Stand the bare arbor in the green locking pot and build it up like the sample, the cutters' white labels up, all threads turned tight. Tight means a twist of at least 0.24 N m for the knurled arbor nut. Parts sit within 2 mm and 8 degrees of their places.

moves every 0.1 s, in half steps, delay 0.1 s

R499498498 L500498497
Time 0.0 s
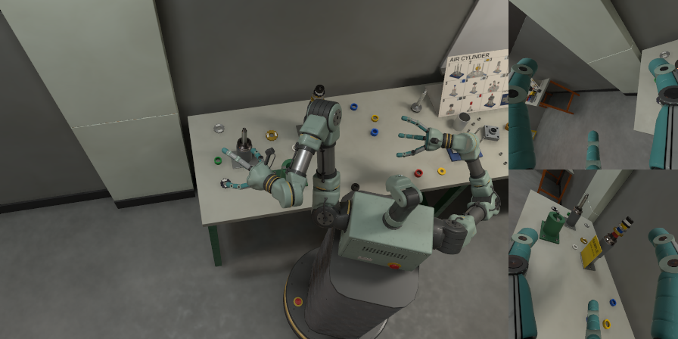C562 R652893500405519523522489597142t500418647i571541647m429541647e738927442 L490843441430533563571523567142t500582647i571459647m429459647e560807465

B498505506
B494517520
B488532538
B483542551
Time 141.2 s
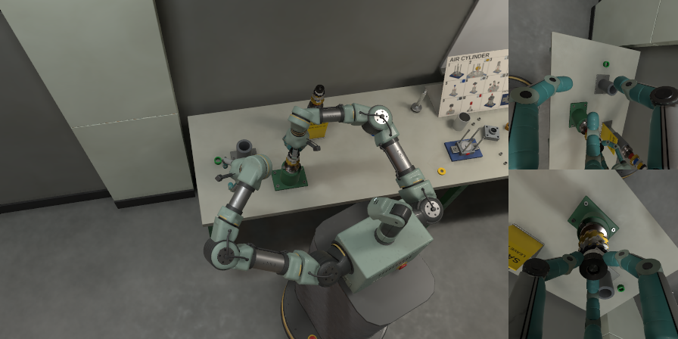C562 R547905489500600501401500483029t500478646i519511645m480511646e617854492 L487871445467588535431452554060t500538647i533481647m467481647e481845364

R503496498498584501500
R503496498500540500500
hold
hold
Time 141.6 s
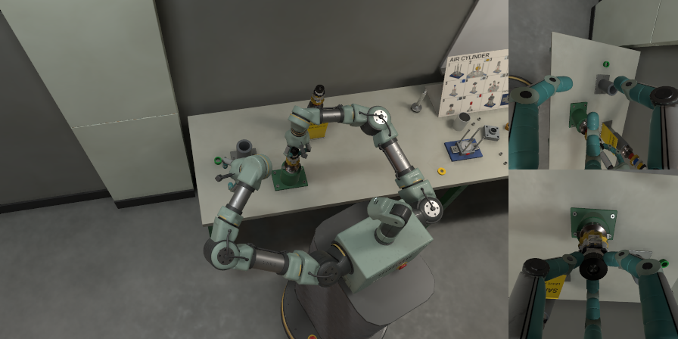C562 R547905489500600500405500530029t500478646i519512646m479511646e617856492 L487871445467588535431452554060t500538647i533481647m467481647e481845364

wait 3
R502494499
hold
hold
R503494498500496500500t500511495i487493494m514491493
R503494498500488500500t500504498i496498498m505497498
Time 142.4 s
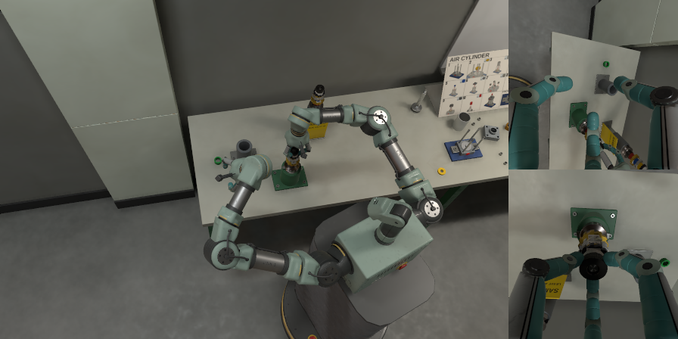C562 R547905489500600500404500529029t500478646i519512646m479511646e616856492 L487871445467588535431452554060t500538647i533481647m467481647e481845364

R503494498500464500500t500499500i501500500m499500500
R503496498500436500500t500498500i502501500m499501500
R503496498500404500500t500497500i503501500m498502500
R503498498500382500500t500497500i504502500m498503500
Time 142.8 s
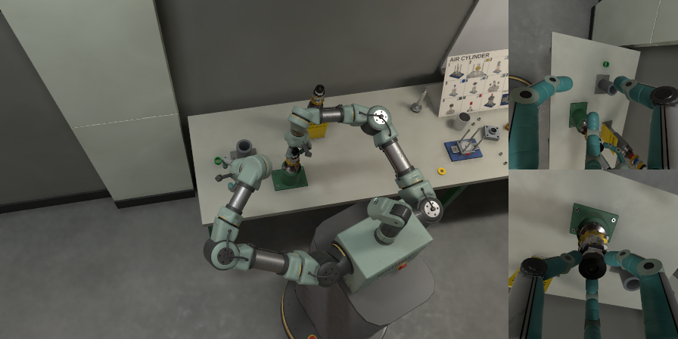C562 R546905489500600500400500493035t500475646i521513646m476512647e617854491 L487871445467588535431452554060t500538647i533481647m467481647e481845364

R502498499500370500500t500495500i504502501m497503500
R504498499500366500500t500497500m498502500
R504498499500364500500t500498500
R504498499500364500500i501500500
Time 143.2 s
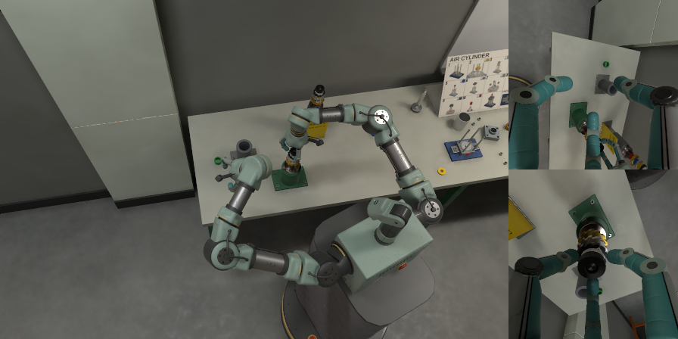C562 R546905489500600500439500421043t500470647i525515647m474514647e617851491 L487871445467588535431452554060t500538647i533481647m467481647e481845364

R504498499500364500500i501500500
R504498499500364500500
R503496498500364500500
R503496498500364500500
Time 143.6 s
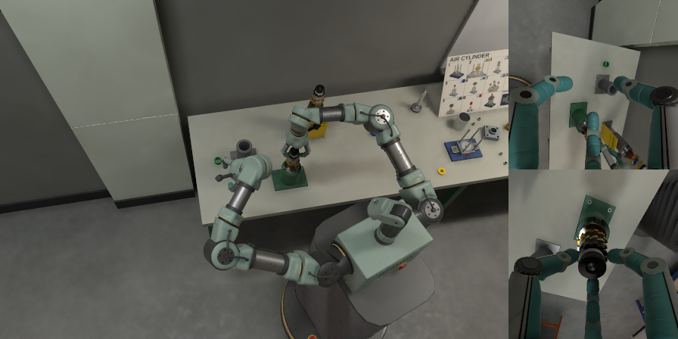C562 R546905489500600500522500402043t500470647i525515647m474515647e617849490 L487871445467588535431452554060t500538647i533481647m467481647e481845364

R502498499500364500500
R504498499500364500500
R504498499500364500500
R504496499501364502500
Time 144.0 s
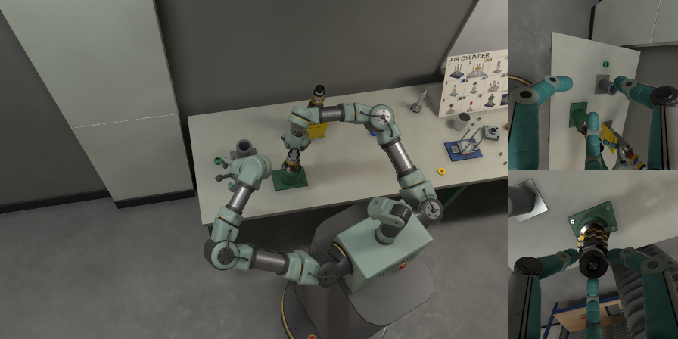C562 R546905489500600500589500454043t500470647i525515647m474515647e617847489 L487871445467588535431452554060t500538647i533481647m467481647e481845364

R503496498500364500500
R504498499500364500500
R502498499500364500500
R503498500500366500500
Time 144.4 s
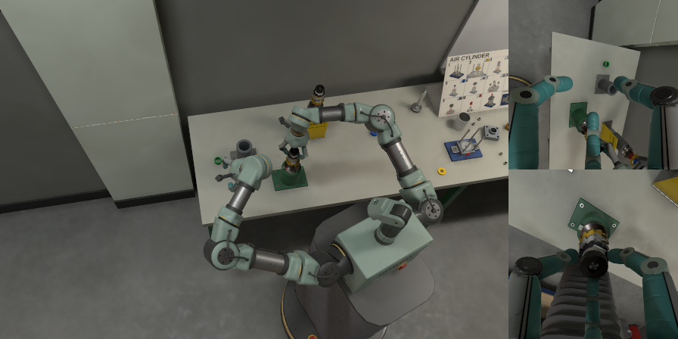C562 R546905489500600500592500538043t500470647i525515647m474515647e617846488 L487871445467588535431452554060t500538647i533481647m467481647e481845364

R504498499500366500500
R504498499500364500500
R503498498500364500500
R503496498500364500500
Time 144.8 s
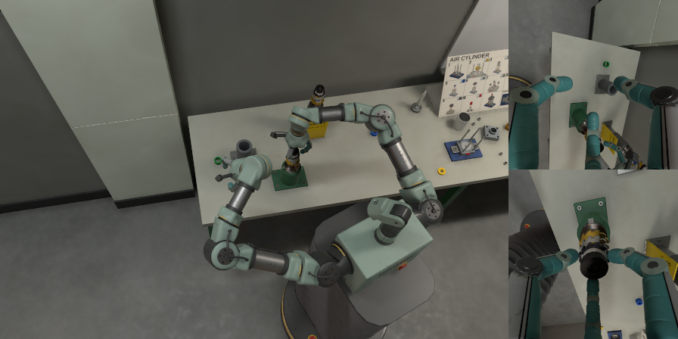C562 R546905489500600500530500595043t500470647i525515647m474515647e617845488 L487871445467588535431452554060t500538647i533481647m467481647e481845364

R503496498500364500500
R504498499500372500500
R504498499500412500500
R504498499500458500500
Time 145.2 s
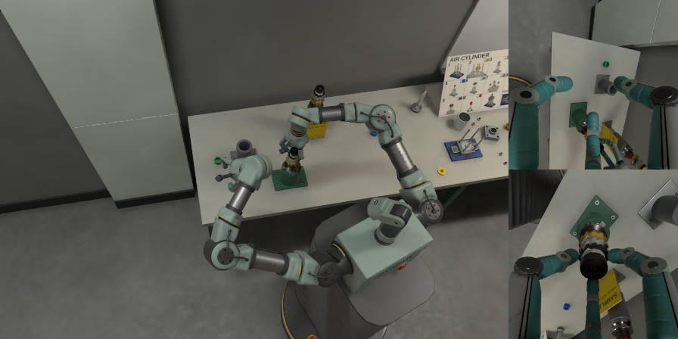C562 R546905489500600500455500589043t500470647i525515647m474515647e617844487 L487871445467588535431452554060t500538647i533481647m467481647e481845364

hold
hold
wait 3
R502500499
hold
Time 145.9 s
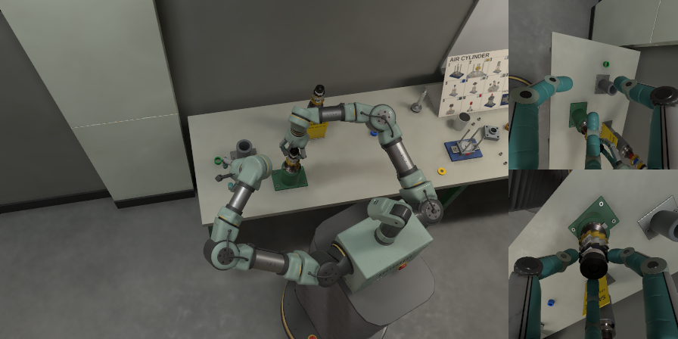C562 R546905489500600500451500587043t500470647i525515647m474515647e617844487 L487871445467588535431452554060t500538647i533481647m467481647e481845364

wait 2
Rt500504500i496498500m504498500
Rt500505500m505498500
R504498499500502500500t500505500i496497500m505498500
Rt500505500i496497500m505497500
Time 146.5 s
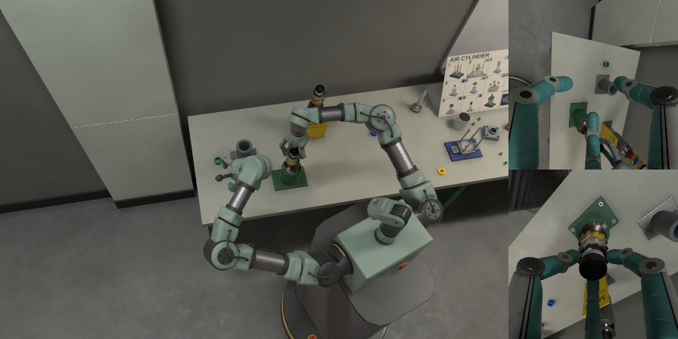C562 R546905489500600500451500587036t500474647i522513647m477513647e617844487 L487871445467588535431452554060t500538647i533481647m467481647e481845364

R504498499500506500500t500505500i496497500m500500499
R503498498500512500500t500502499i496498498m504498498
R503498498501530502500t500507497i489495495m511493495
R503498498501552502500t500510495i486492493m515491493e496512505
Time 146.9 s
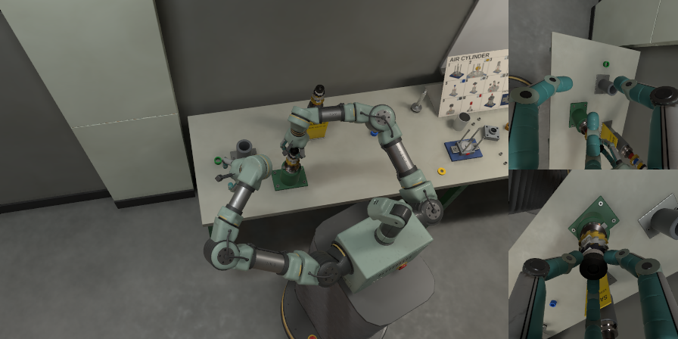C562 R546905489500600500456500590032t500477647i521512647m478513646e617844487 L487871445467588535431452554060t500538647i533481647m467481647e481845364

R504496499498584501500i487493494
R504496499498612501500
R503496498500630500500i486494493m512490494
R503496498501636502500t500510496i485495493m513490494
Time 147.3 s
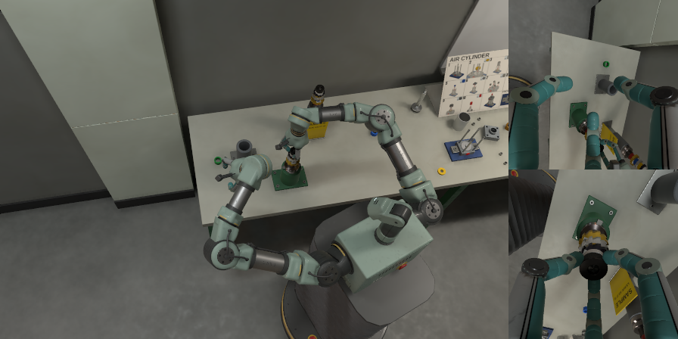C562 R546905489500600500511500599030t500478646i521510646m480513646e617845488 L487871445467588535431452554060t500538647i533481647m467481647e481845364

R503496498501638502500t500511495i483494492m515489493
R505496496501636502500t500513494i481492491m517488491
R505496496500636500500i480492490m517487491
R505496496498636501500
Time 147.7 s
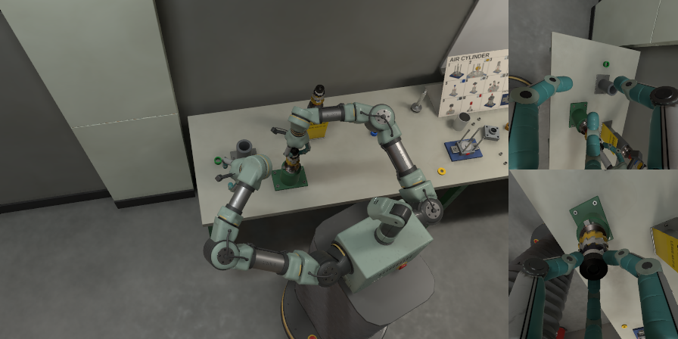C562 R546905489500600501583500556029t500478646i520511646m480513646e617846488 L487871445467588535431452554060t500538647i533481647m467481647e481845364

R503496498498638501500
R505496496501638502500
R505496496500636500500
R504496495500636500500
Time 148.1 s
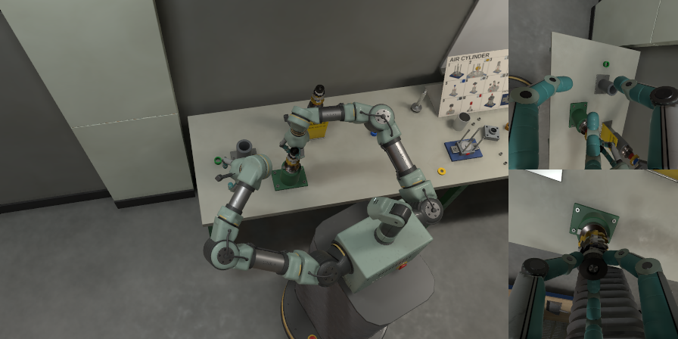C562 R546905489500600501592500461029t500478646i520510646m480512646e617847489 L487871445467588535431452554060t500538647i533481647m467481647e481845364

R502496496498636501500
R502496496501638502500e494518505
R503496498501636502500
R502496496500636500500
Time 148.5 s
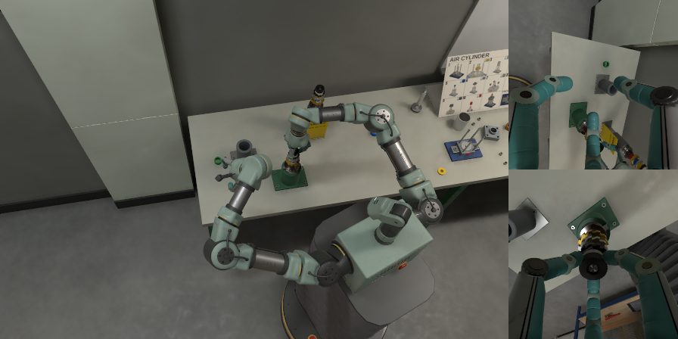C562 R546905489500600501540501408029t500477646i520510646m480512646e617849490 L487871445467588535431452554060t500538647i533481647m467481647e481845364

R502496496500636500500
R502496496500638500500
R502496496501636502500t500514494i480494491m516488491
R503496498500636503500
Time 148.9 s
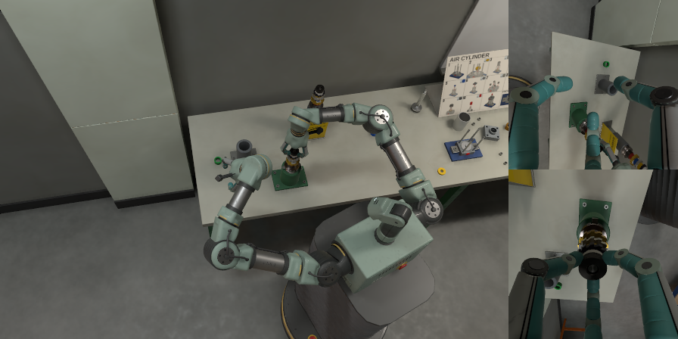C562 R546905489500600500455501411029t500477646i520510646m480511646e617851491 L487871445467588535431452554060t500538647i533481647m467481647e481845364

R503496498498636501500
R502496499498638501500
R502496499500638500500
R503496498500628500500
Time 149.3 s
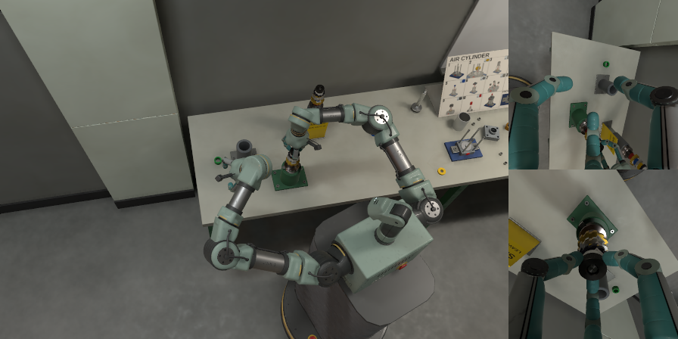C562 R546905489500600500403500478029t500477646i519511646m479511646e617854492 L487871445467588535431452554060t500538647i533481647m467481647e481845364

R503496498500588500500
hold
hold
hold
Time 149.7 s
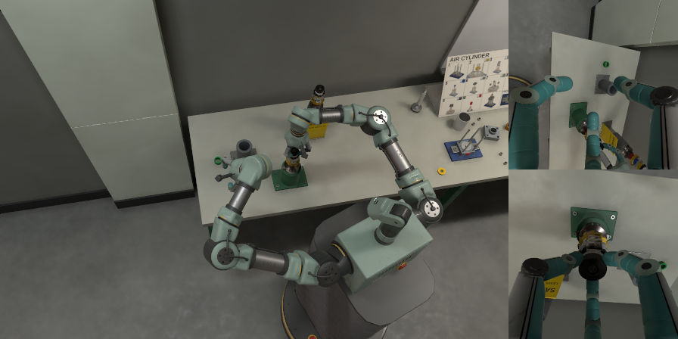C562 R546905489500600500404500527029t500477646i519511646m479511646e616855492 L487871445467588535431452554060t500538647i533481647m467481647e481845364

hold
hold
Ri482492491m519489491
R504494499
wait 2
R503494498501496502500t500507497i491496496m510494496
R503494498501488502500t500499500i499500500m500499500
R504494499500464500500t500498500i501501500m499501500
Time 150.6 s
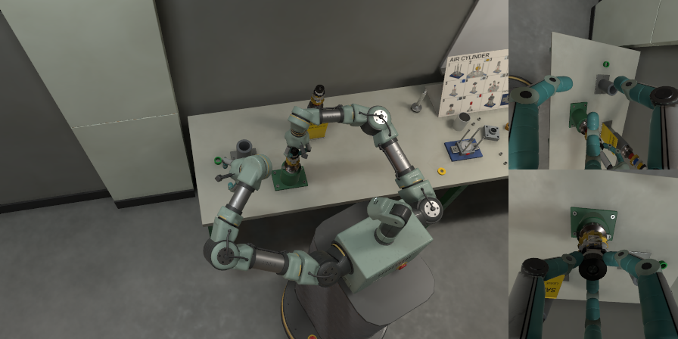C562 R546905489500600501403500524031t500476646i519512646m478511647e617855492 L487871445467588535431452554060t500538647i533481647m467481647e481845364

R504496499500438500500t500498500i502501500m498501500
R502496499500406500500t500497500i503501500m498502500
R503498498500384500500t500497500i503501500m498502500
R504498499500370500500i503502500
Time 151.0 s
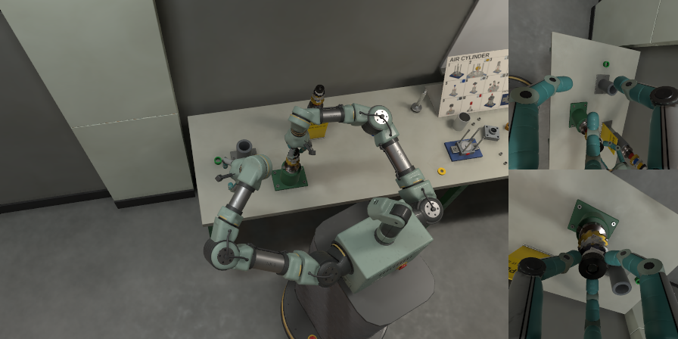C562 R546905489500600500408500461039t500472646i523514646m475513647e617853491 L487871445467587535431452554060t500538647i533481647m467481647e481845364

R504498499500366500500t500498500i503501500m499502500e495496496
R504498499500366500500i502501500
R502498499502366499500
R503498498502366499500t500499500
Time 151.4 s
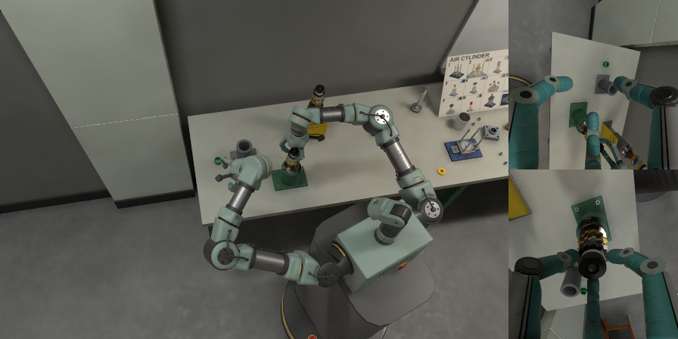C562 R546905489500600500459500409042t500471646i525515647m474515647e617851491 L487871445467588535431452554060t500538647i533481647m467481647e481845364

R503496498500366500500i501500500
R504498499500366500500
R504498499500366500500
R504498499500366500500
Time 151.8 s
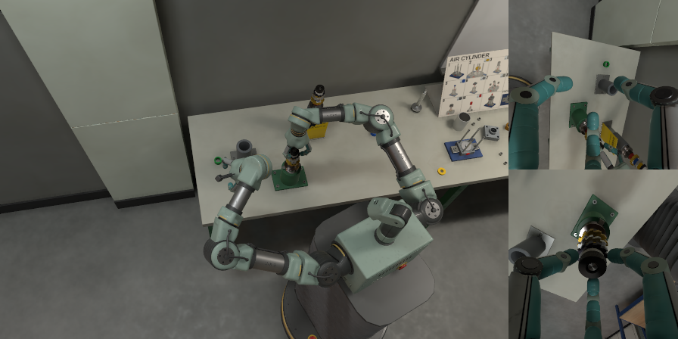C562 R546905489500600500542500409043t500470646i526515647m474515647e617849490 L487871445467588535431452554060t500538647i533481647m467481647e481845364

R503496498500366500500
R503496498500366500500
R502498499500366500500
R503498500500366500500
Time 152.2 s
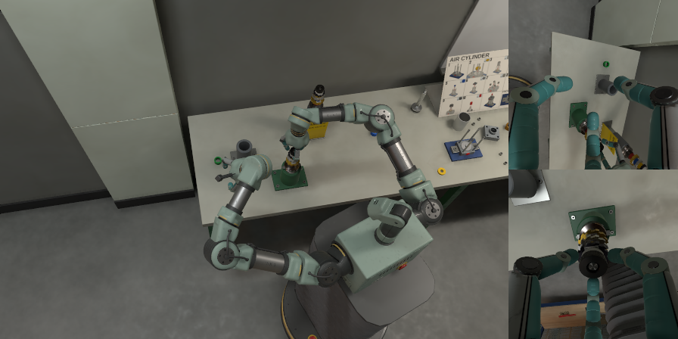C562 R546905489500600500596500473043t500470646i526515647m474515647e617847489 L487871445467588535431452554060t500538647i533481647m467481647e481845364

R504498499500366500500
R504496499500366500500
R503498498500366500500
R503498498500366500500
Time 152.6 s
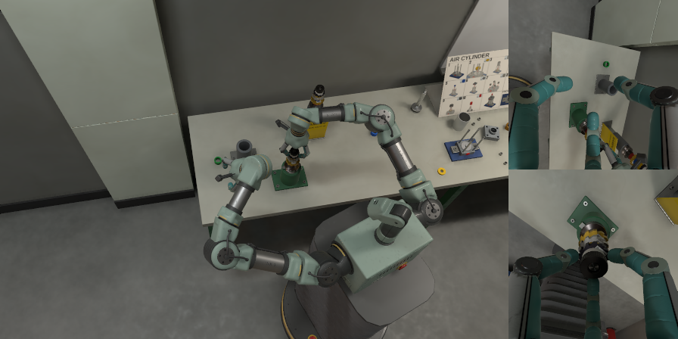C562 R546905489500600500577500564043t500470646i526515647m474515647e617846488 L487871445467588535431452554060t500538647i533481647m467481647e481845364

R504498499500366500500
R504496499500366500500
R504496499500366500500
R502498499500366500500
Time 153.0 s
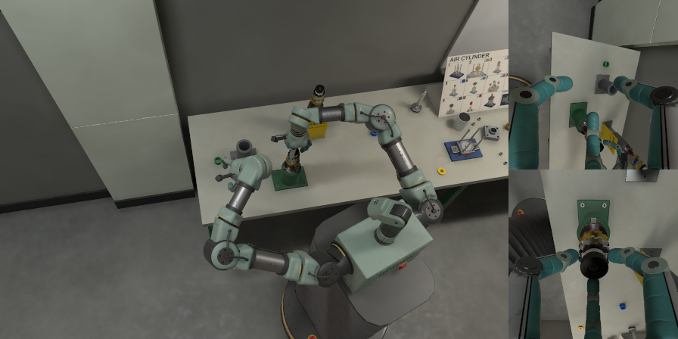C562 R546905489500600500512500599043t500470646i526515647m474515647e617844488 L487871445467588535431452554060t500538647i533481647m467481647e481845364

R502498499500374500500
R503498498500414500500
hold
R504498499500490500500
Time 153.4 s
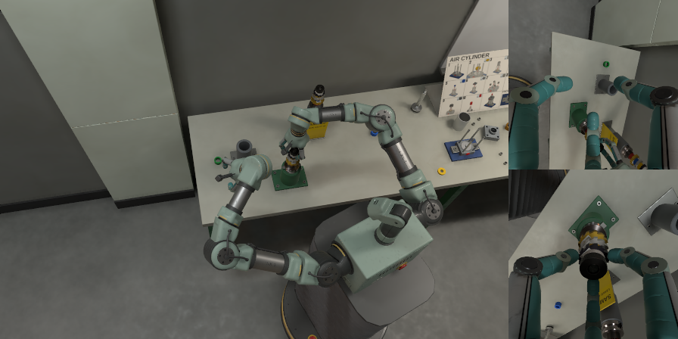C562 R546905489500600500455500589043t500470646i526515647m474515647e617844487 L487871445467588535431452554060t500538647i533481647m467481647e481845364

hold
hold
Rt500503500i496498500m504497500
Rt500504500m505497499
R503498498500502500500t500504500i496498500m505497499
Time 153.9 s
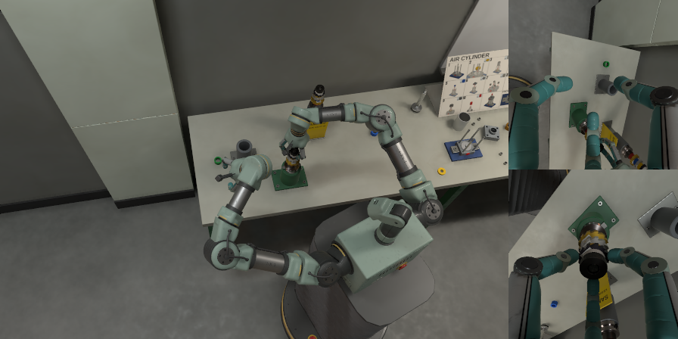C562 R546905489500600500454500589040t500472646i524514647m476514647e617844487 L487871445467588535431452554060t500538647i533481647m467481647e481845364

Rt500504500i496498500m505497500
R503498498500506500500t500504500i496498500m501500500
R503498498500512500500t500504500i496498500m500500499
R503498498500530500500t500502499i496498498m505497498
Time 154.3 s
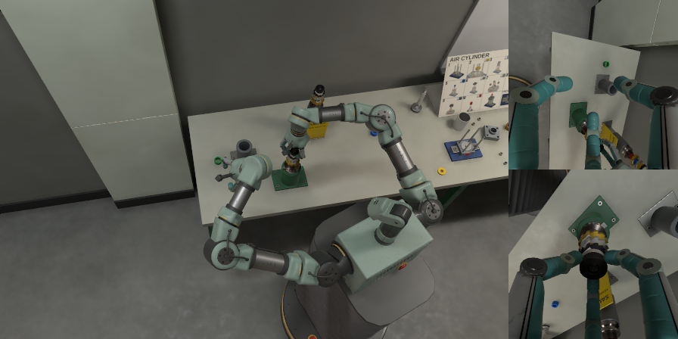C562 R546905489500600500457500590033t500476647i521512647m478513647e617844487 L487871445467588535431452554060t500538647i533481647m467481647e481845364

R504498499500552500500t500507497i489494495m513492495
R504498499501584502500t500510496i486492493m516489493
R503498498500612503500t500509496m515490493e495514506
R503496498500630503500i486494493
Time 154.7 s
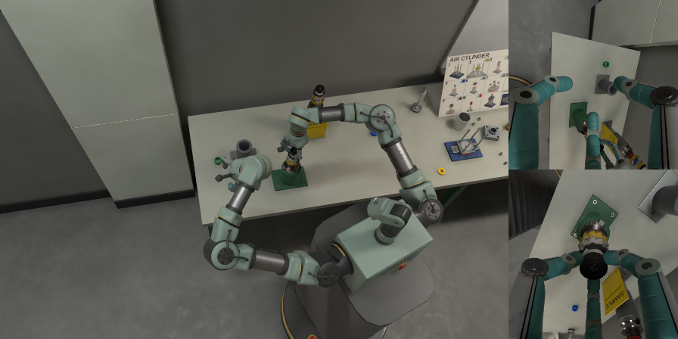C562 R546905489500600501494499600030t500477646i520511646m480512646e617845488 L487871445467588535431452554060t500538647i533481647m467481647e481845364

R503496498498636501500t500510496i485493493
R503496498500636500500t500511496i483492492m516489492
R503496498500636500500t500513495i481491491m518488491
R505496496501636502500t500513494i480491490m519487490
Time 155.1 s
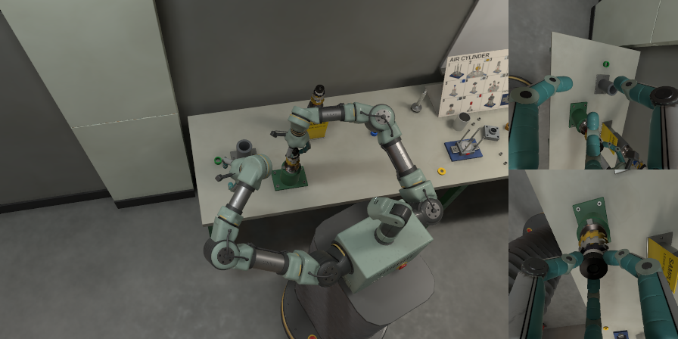C562 R546905489500600500572500570030t500478646i520511646m480512646e617846488 L487871445467588535431452554060t500538647i533481647m467481647e481845364

R505496496501638502500
R505496496500638500500
R503496498498638501500
R503496498500636500500
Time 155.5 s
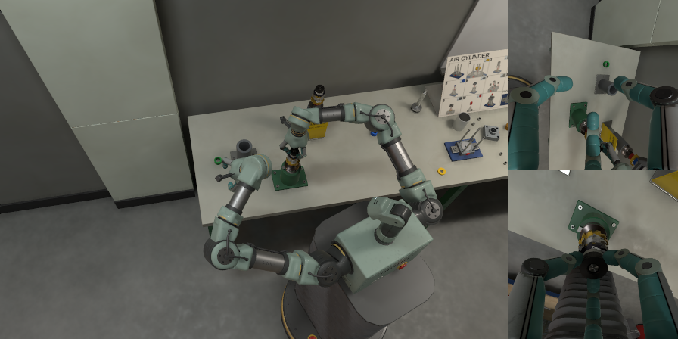C562 R546905489500600500599500489030t500477646i520511646m480511646e617847489 L487871445467588535431452554060t500538647i533481647m467481647e481845364

R503496498501636502500
R503496498501636502500e494516505
R503496498501634502500
R503496498498618501500
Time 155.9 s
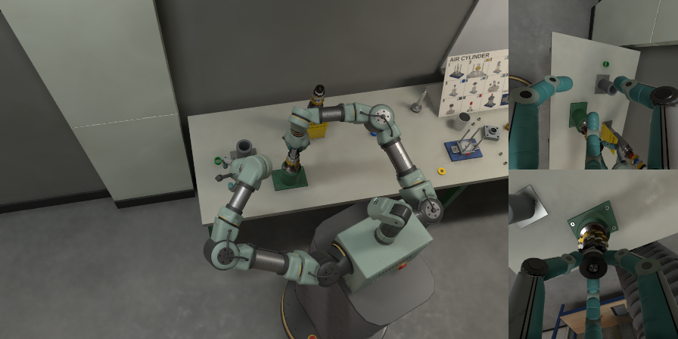C562 R546905489500600501556501417030t500477646i520510646m480511646e617849490 L487871445467588535431452554060t500538647i533481647m467481647e481845364

R503496498500600500500
R503496498500588500500t500510496i485496493m512491494
R503496498500584500500t500511495i483495492m513490493
R503496498500584500500t500513494i480495491m515488492
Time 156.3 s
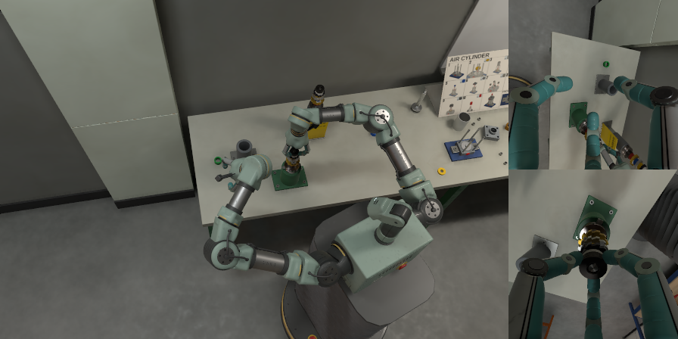C562 R546905489500600500495500400030t500477646i521510646m481512646e617850490 L487871445467588535431452554060t500538647i533481647m467481647e481845364

R503496498500584500500t500515494i478494490m516486491
R503496498501584502500i478495490
R503496498501584502500
R503496498501584502500i477498490m515484491
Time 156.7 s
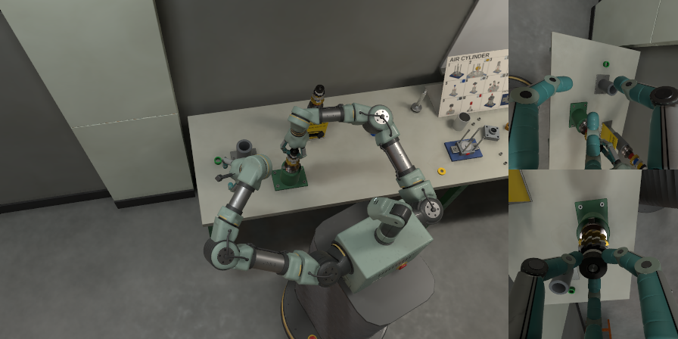C562 R546905489500600501445501417030t500477646i522508646m481513646e617851491 L487871445467588535431452554060t500538647i533481647m467481647e481845364

R503496498498582501500
R503496498498570501500i476499490m514482491
R503496498500556500500
R503496498500542500500m512480490
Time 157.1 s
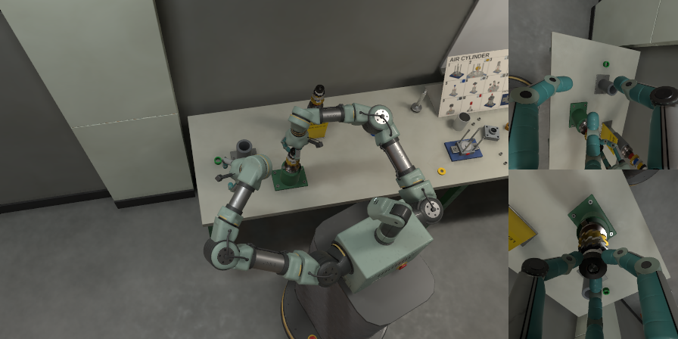C562 R546905489500600500413500452029t500477646i521508646m483515646e617852491 L487871445467588535431452554060t500538647i533481647m467481647e481845364

R503496498500534500500
R503496498500526500500i477500490m511478490
R503496498500518500500
Ri476501490m511477490
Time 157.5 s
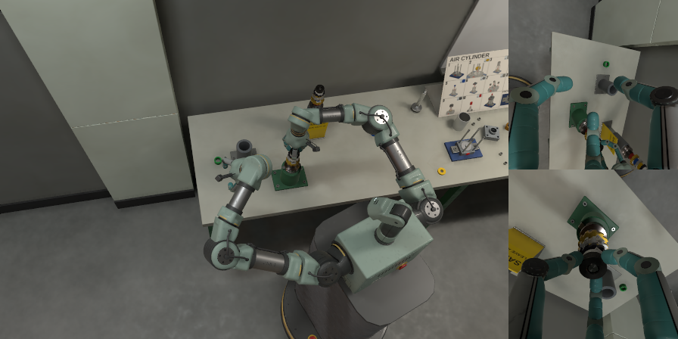C562 R546905489500600501405500469029t500477646i521508646m483515646e617852491 L487871445467588535431452554060t500538647i533481647m467481647e481845364

hold
hold
R503496498500504500500t500507497i489498496m507490496
Rt500501500i500499500m501500500
